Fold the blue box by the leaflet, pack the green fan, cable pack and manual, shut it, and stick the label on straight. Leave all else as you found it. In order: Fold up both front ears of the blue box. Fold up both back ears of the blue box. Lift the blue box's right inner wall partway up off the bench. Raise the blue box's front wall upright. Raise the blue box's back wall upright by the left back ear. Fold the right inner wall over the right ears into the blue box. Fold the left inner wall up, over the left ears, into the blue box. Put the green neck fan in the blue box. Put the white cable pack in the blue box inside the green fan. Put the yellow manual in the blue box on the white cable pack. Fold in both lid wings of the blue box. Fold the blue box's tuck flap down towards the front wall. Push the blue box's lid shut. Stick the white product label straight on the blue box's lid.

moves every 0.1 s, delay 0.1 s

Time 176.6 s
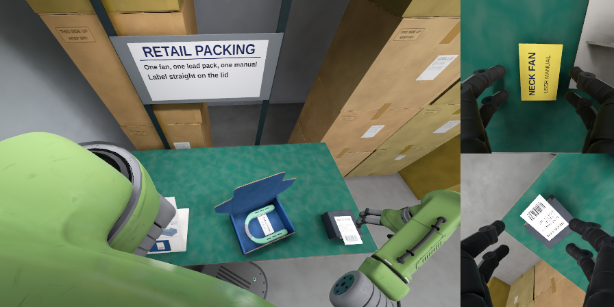C554 R629661281500600500425500567079t518452647i518547647m482547647r482452647e569617236 L348706329504600496511496401079t518548647i518453646m482453647r482547647e409618295

L499514496
L500512497
L500510498
L501506499
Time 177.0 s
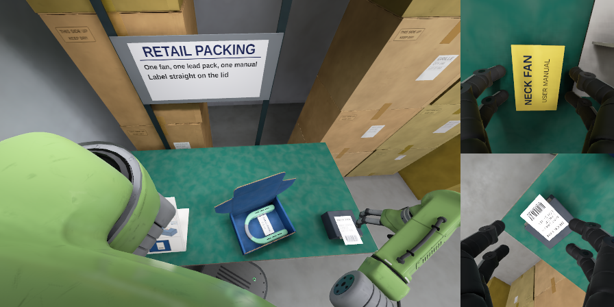C554 R629661281500600500425500567079t518452647i518547647m482547647r482452647e570617236 L348712328504600496511496401079t518548647i518453646m482453647r482547647e407617295

hold
hold
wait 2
Lt500497500i500503500m500503500r500497500
Lt500491500i500509500m500508500r500492500
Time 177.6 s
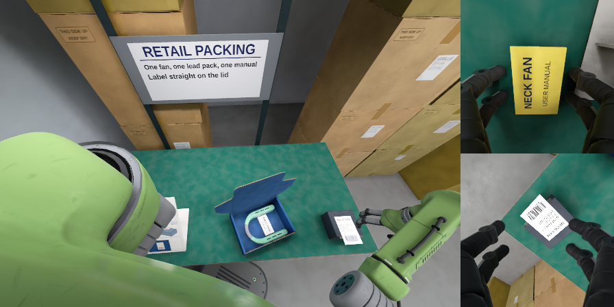C554 R629661281500600500425500567079t518452647i518547647m482547647r482452647e570617236 L348713328504600496511496401079t518548647i518453646m482453647r482547647e406617296

Lt500488500i500512500m500512500r500488500
Lt500498500i500504500m500503500r500496500
Lt500499500i500504500m500504500r500496500
Lt500497500i500501500m500503500r500497500
